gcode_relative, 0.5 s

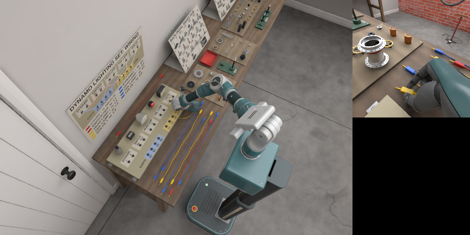R 458 -409 -14, 18 -51 -84, -94 -35 1, 2, tips 15 34 124, 16 57 125, 6 45 65, -10 41 58, -21 41 52. Base. Camera 161 444 1482, 21 -41 -89, -87 -49 2

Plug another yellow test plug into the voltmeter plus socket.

G91 G1 X5.1 Y9.7 Z34.7 A13.1 B-10.5 C-16.6 S0.0
M100 (thumb) 1.6 0.7 0.6
M100 (ring) -1.1 1.0 -0.8
